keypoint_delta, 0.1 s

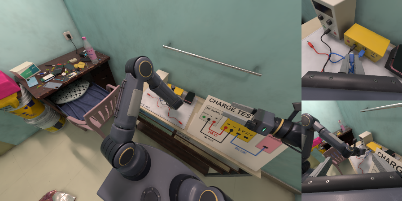R 341 362 233, -65 27 71, 76 30 58, 110. L 154 628 530, 1 64 77, 100 1 -2, 12. Base. Camera 1436, 0 79 61, 100 0 0

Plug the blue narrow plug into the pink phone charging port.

R500500500500500500500500500 L536502471526500491551500499 B500500500
